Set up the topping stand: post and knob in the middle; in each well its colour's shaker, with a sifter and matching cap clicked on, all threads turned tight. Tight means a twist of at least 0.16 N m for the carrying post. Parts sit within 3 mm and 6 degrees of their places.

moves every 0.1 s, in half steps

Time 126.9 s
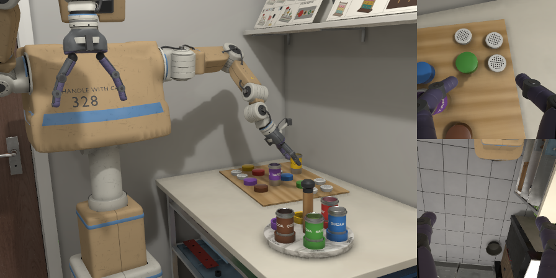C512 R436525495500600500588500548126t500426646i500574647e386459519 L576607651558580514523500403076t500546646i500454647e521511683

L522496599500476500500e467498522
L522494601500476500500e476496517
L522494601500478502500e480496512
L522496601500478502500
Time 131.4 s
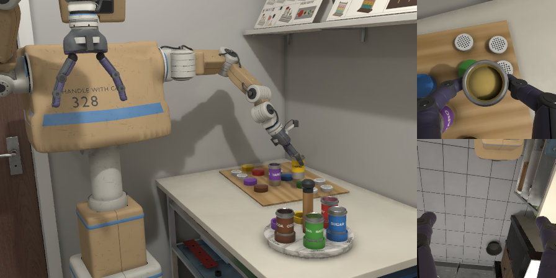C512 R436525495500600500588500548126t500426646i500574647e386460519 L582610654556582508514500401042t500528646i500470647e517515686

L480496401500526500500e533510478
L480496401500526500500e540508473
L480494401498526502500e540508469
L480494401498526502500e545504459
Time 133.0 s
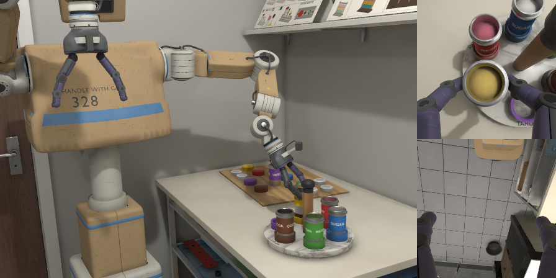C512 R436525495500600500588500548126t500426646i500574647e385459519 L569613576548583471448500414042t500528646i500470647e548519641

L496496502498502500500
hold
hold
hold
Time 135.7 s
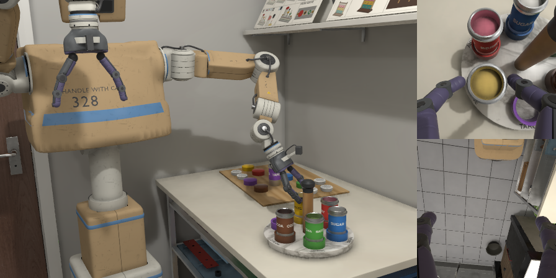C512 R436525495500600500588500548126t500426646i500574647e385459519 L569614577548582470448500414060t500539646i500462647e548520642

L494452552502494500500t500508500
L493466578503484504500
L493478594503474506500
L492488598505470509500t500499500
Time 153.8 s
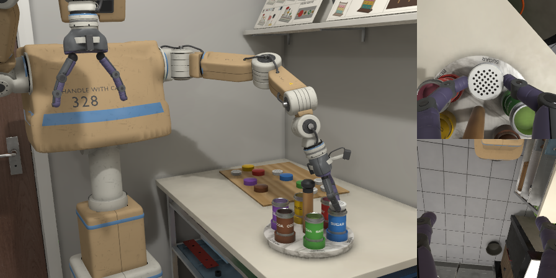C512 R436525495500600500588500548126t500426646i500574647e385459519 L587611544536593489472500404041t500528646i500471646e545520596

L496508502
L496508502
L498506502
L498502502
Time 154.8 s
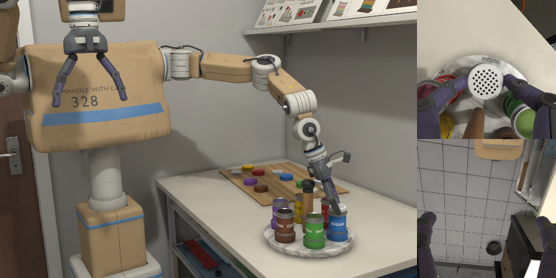C512 R436525495500600500588500548126t500426646i500574647e385459519 L587613544536593489472500404044t500529646i500469646e545521596

L498476502t500509500i500493500
L497460508t500513500i500488500
L500464536500498498500t500510500i500491500
L506476569500496498500
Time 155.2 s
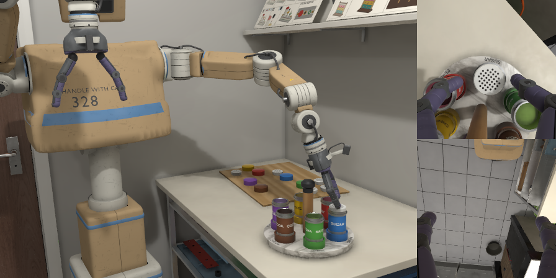C512 R436525495500600500588500548126t500426646i500574647e385459519 L587608547536593489473500404065t500541646i500460647e547517601

L513490594500488498500
L513500604500478496500
L513504608500474496500
L513506610500474496500
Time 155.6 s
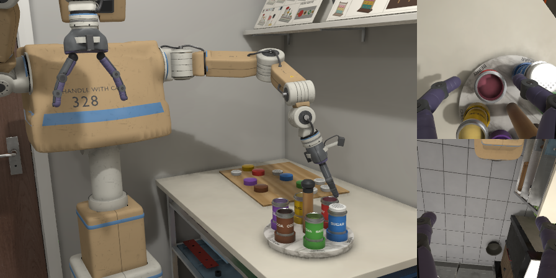C512 R436525495500600500588500548126t500426646i500574647e385459519 L591608569540592494486500401068t500542646i500458646e551517618

L513506608501476494500
L511506606501476494500
L511508606501476494500
L513508606501474494500
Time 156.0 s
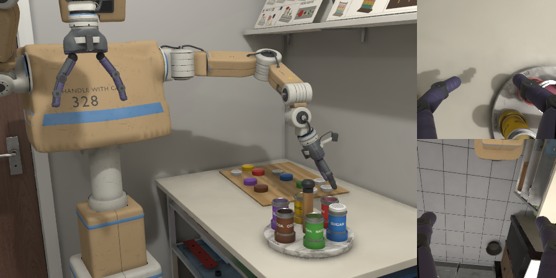C512 R436525495500600500588500548126t500426646i500574647e385459519 L595610592544590502504500400068t500542646i500458646e550517635

L515508609501474494500
L515506609501476494500
L515506609501476494500
L513506606501476494500
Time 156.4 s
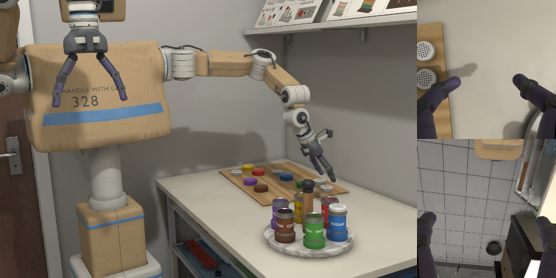C512 R436525495500600500588500548126t500426646i500574647e385459519 L599612616546588511523500403068t500542646i500458646e547517648

L513508608503474494500
L513508606503474494500
L513506606503474494500
L513506606503476494500
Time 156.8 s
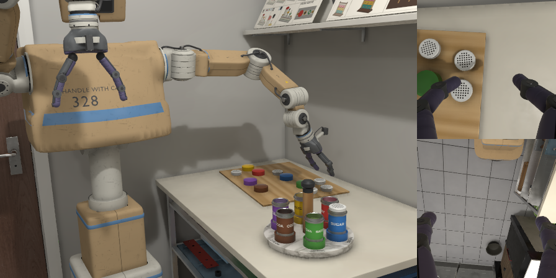C512 R436525495500600500588500548126t500426646i500574647e385459518 L602614637547586520540500408068t500542646i500458646e543517656

L515508607503476494500
L515512605503476494500
L513520604503474494500
L513530594503476494500
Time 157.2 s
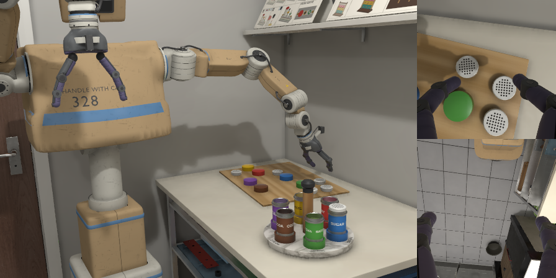C512 R436525495500600500588500548126t500426646i500574647e385459518 L606619664544584532559500419068t500542646i500458646e542517658

L510536568502482496500
L503538541502490498500
L498524518502494498500
L495506505500498498500
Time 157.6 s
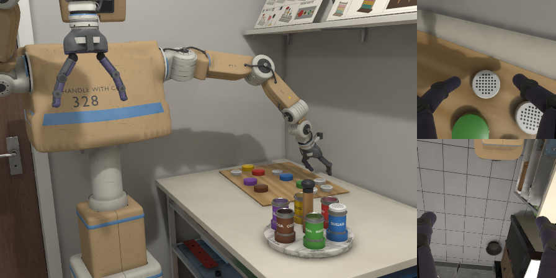C512 R436525495500600500588500548126t500426646i500574647e385459518 L608626674542582538566500425068t500542646i500458646e545523651

hold
hold
hold
hold
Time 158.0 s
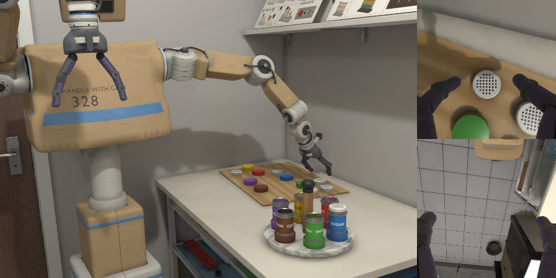C512 R436525495500600500588500548126t500426646i500574647e385459518 L608627674543582538566500425068t500542646i500458646e545523651

L498512500t500495500i500505500
L498526500
L496530500t500495500i500505500e500538480
L496528500t500495500i500505500
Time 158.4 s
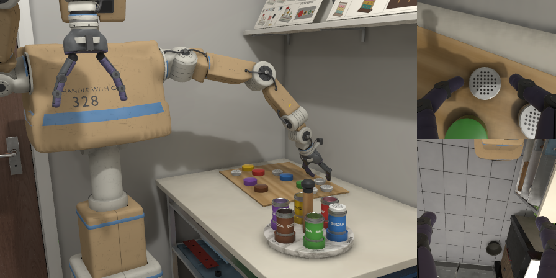C512 R436525495500600500588500548126t500426646i500574647e385459519 L608633674542582538566500425058t500538646i500463646e545528647

L496524503t500495500i500505500
L496516500t500495500i500505500
Lt500495500i500505500
L496498500t500495500i500505500
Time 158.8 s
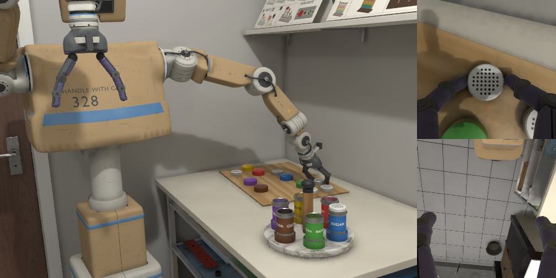C512 R436525495500600500588500548126t500426646i500574647e385459519 L608636674543582538566500425047t500532646i500468646e545532645

Lt500495500i500505500
Lt500495500i500505500
Lt500498499i500504499
Lt500493498i500511497
L498494500t500489497i500518495
L498478496t500488497i500518495
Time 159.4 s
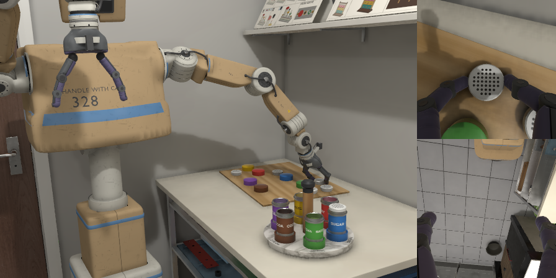C512 R436525495500600500588500548126t500426646i500574647e385459519 L608636674543582537566500425042t500529646i500471646e545532645

L495458487500502500500t500488497i500518496
L489450456500504500500t500487497
L487450422500506500500
L485456406500508500500
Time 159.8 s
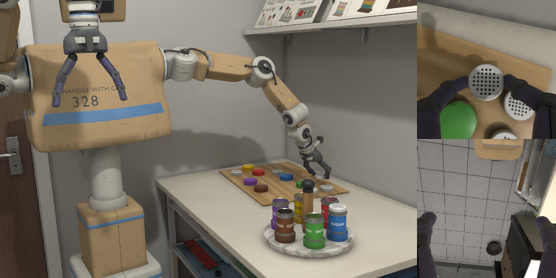C512 R436525495500600500588500548126t500426646i500574647e385459519 L607627664544582536564500423041t500528646i500471646e545523650

L486462400500508500500
L486466398502508500500
L486468398502508500500
L486468398500508500500
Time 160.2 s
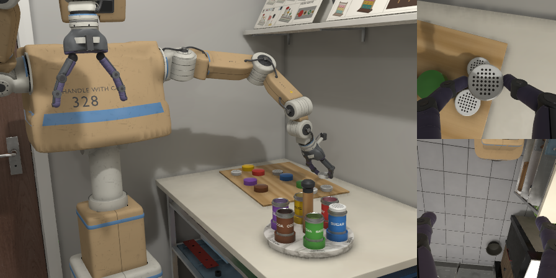C512 R436525495500600500588500548126t500426646i500574647e385459519 L604620642546582533559500419041t500528646i500470646e547521647

L485468395500508500500
L485468395500508500500
L487470396500508500500
L486470400500508500500
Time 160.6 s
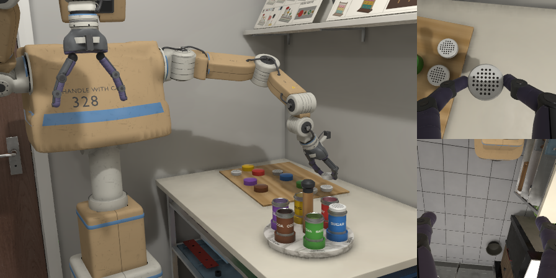C512 R436525495500600500588500548126t500426646i500574647e385459519 L602614622548582530554500416041t500528646i500470646e549522637

L484468397500508500500
L484468399502508500500e506498418
L486470400502508500500
L486468400500508500500
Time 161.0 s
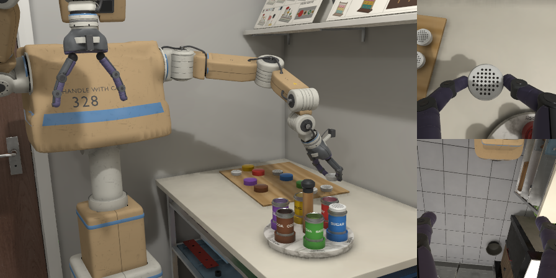C512 R436525495500600500588500548126t500426646i500574647e385459519 L599608597550582527547500412041t500528646i500470646e550522621

L484468397500510500500
L484470401500510500500e485482406
L482468399500508498500e477470394
L482464399500508498500e470476402
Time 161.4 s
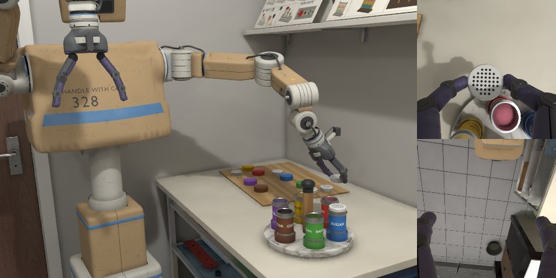C512 R436525495500600500588500548126t500426646i500574647e385459519 L596602574551582523541500409041t500528646i500470646e547518602

L476466402500508500500e463488409
L467470405500508500500e456486412
L459470408500510498500e452488418
L446468415500510498500e450488427
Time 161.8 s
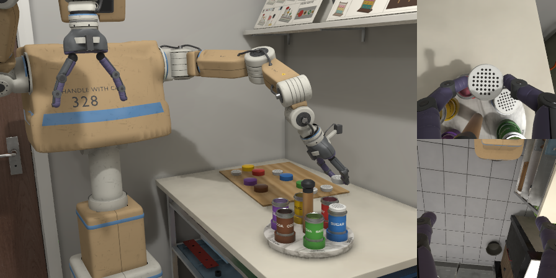C512 R436525495500600500588500548126t500426646i500574647e385459519 L590595552553582520535501406041t500528646i500470646e539515583

L433472423498508500500e452484434
L423486436500508500500
L416504443500508500500
L430542459500508500500e455526456
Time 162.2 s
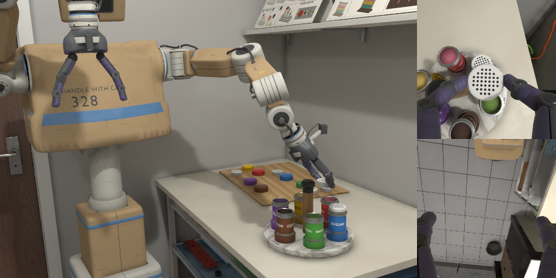C512 R436525495500600500588500548126t500426646i500574647e385459519 L574593536554582516529500404041t500528646i500470646e529513572

L453572476500508500500
L473576489500508500500
L488558499
L496530503
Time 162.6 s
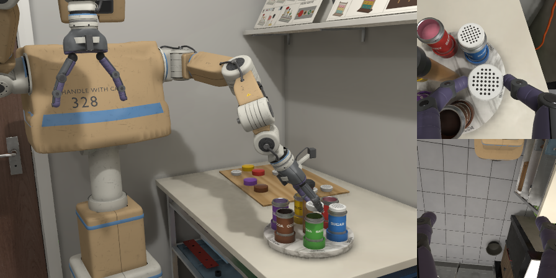C512 R436525495500600500588500548126t500426646i500574647e385459519 L568608533555582514525501403041t500528646i500470646e523522567

L498508504
hold
hold
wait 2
L496494503
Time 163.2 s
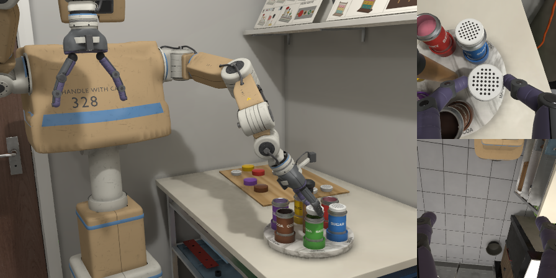C512 R436525495500600500588500548126t500426646i500574647e385459519 L568610533555582514524500403041t500528646i500470646e523523567

hold
hold
hold
L495498505
L497502506
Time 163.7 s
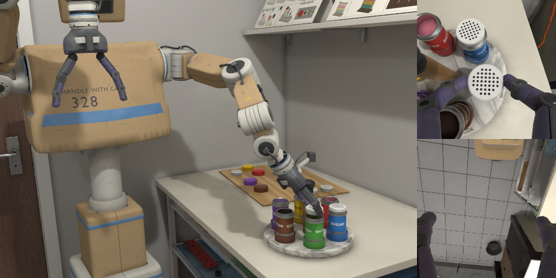C512 R436525495500600500588500548126t500426646i500574647e385459519 L568610533555582514524500403041t500528646i500470646e523523567

L497506506
L495508505
L496508503
L498508502
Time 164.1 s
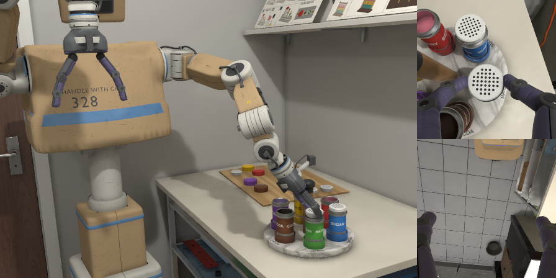C512 R436525495500600500588500548126t500426646i500574647e385459519 L568612533555582514524500403041t500528646i500470646e523524567

L498506504
L496504503
L496502503
hold
Lt500489497i500519495
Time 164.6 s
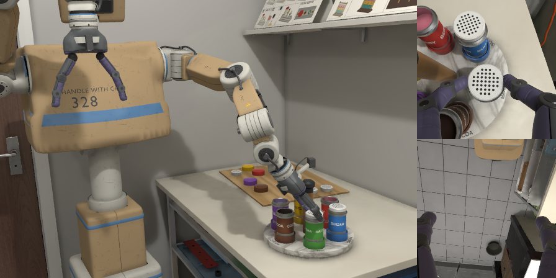C512 R436525495500600500588500548126t500426646i500574647e385459519 L568614533555582514524500403041t500528646i500470646e522526567

hold
Lt500492498i500514497
L498496504t500498499i500504499
L498494504t500501500i500499500
L498494504t500503500i500496500
L496488503t500506500i500495500
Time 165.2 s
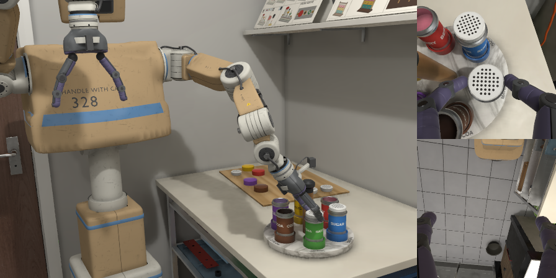C512 R436525495500600500588500548126t500426646i500574647e385459519 L568613533555582514524500403046t500531646i500468646e522526567

L496472503t500514500i500487500
L493456507t500512500i500490500
L483450526t500507500i500494500
L470450547500496502500
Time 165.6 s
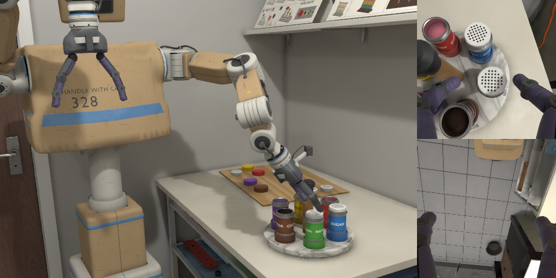C512 R436525495500600500588500548126t500426646i500574647e385459519 L566605537555582514524500403068t500543646i500458647e527519570

L456468565500490504500e533456530
Re508502499 L448488580499486506500e523456523
L445498590499482508500e517458522
L448506594499480508500e519472525
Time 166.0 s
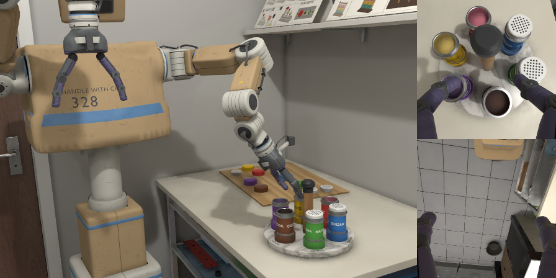C512 R436525495500600500588500548126t500426646i500574647e386459519 L555603553550585517534499406068t500543646i500458647e534509577

L464508598501480508500e522480531
L479510602501480508500e529484544
L495514604499482508500
L511512604499482508500
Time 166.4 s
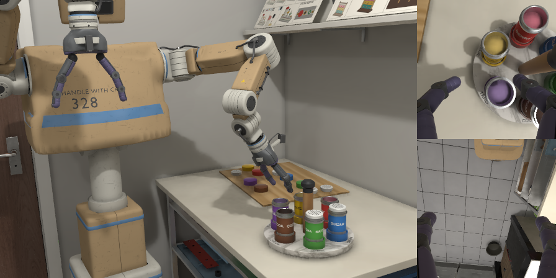C512 R436525495500600500588500548126t500426646i500574647e386460519 L553606575543588522546499411068t500543646i500458647e541506588

L526510598497482508500
L537512595497482506500
L543510592497482506500
L547510590497482506500e524522614
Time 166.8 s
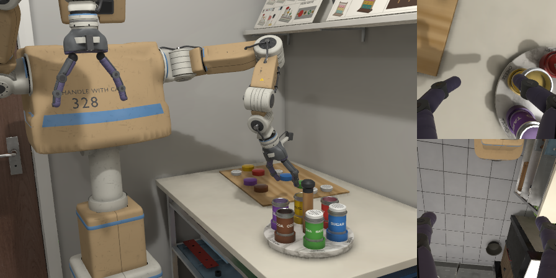C512 R436525495500600500588500548126t500426646i500574647e386460519 L562609595535590525557500418068t500543646i500458647e549507609

L550510589497482506500e514528615
L550510589498484504500e503528609
L550512589496484503500e493528606
L550510589496484503500e484526597
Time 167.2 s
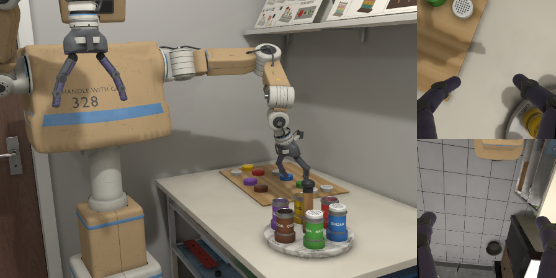C512 R436525495500600500588500548126t500426646i500574647e385460519 L573612615528592526567500426068t500543646i500458647e550513634

L550508587496484503500
L550510585496484503500
L552514587494482503500
L548518584494482501500
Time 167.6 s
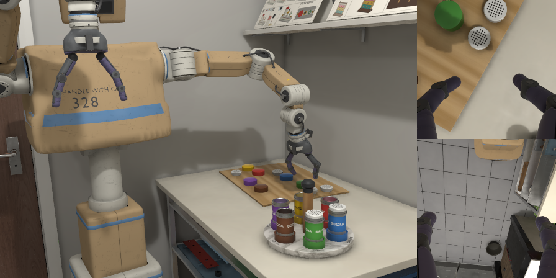C512 R436525495500600500588500548126t500426646i500574647e386460519 L585616634521594526577501436068t500543646i500458647e546517650

L546526584496484502500
L541532574496486502500
L532536552496488502500
L517534528
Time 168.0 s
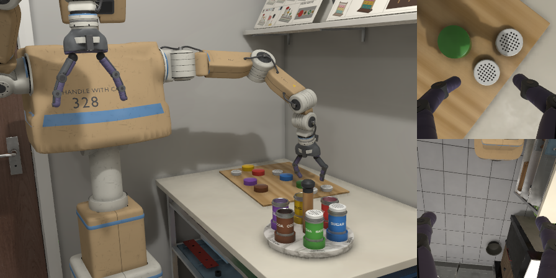C512 R436525495500600500588500548126t500426646i500574647e386460519 L593624648516595525583501444068t500543646i500458647e546519649

L505520513498498498500
L498504504
hold
L496496500500500500500
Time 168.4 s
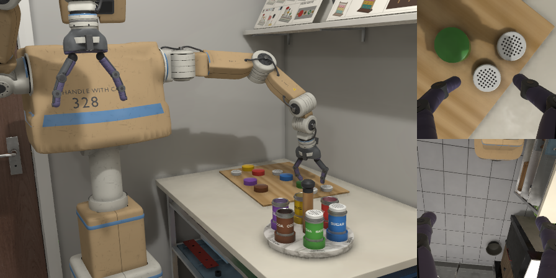C512 R436525495500600500588500548126t500426646i500574647e385460519 L594626648517596525583500444068t500543646i500458647e547520648

hold
hold
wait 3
L496496500
hold
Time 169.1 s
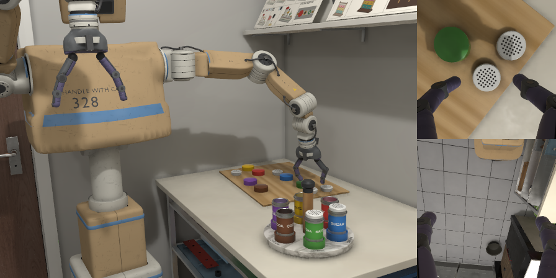C512 R436525495500600500588500548126t500426646i500574647e386460519 L594626648516596525583500444068t500543646i500458647e547520647

L496496500
hold
Lt500499500i500501500
L496506502t500495500i500505500
L496520502
L496528500t500495500i500505500
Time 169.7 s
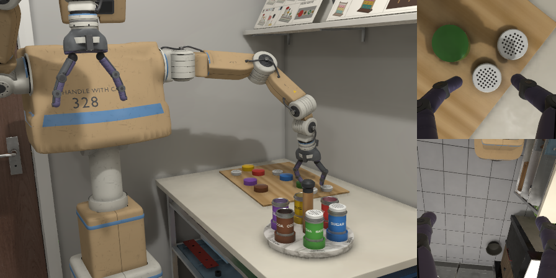C512 R436525495500600500588500548126t500426646i500574647e386460519 L593629648516596525583500444061t500539646i500461647e547521645

L498530500t500495500i500505500e503526476
L496526500t500495500i500505500
L496520502t500495500i500505500
L496510502t500495500i500505500
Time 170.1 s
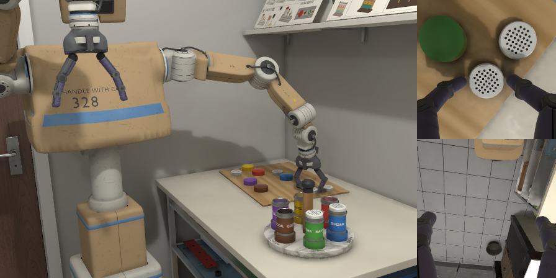C512 R436525495500600500588500548126t500426646i500574647e385460519 L593635648516596525583500444050t500533646i500467647e548525641

Lt500495500i500505500
Lt500495500i500505500
L498496500t500495500i500505500
Lt500497499i500506499
Lt500493498i500513497
Lt500489496i500520494
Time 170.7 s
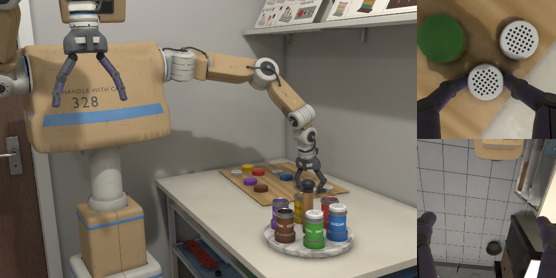C512 R436525495500600500588500548126t500426646i500574647e386460519 L593636648516596525583500444042t500529646i500470647e548525641

L496484498t500489497i500519495
L497466494500502500500t500488497i500519495
L495452471500506500500
L492444435500512500500
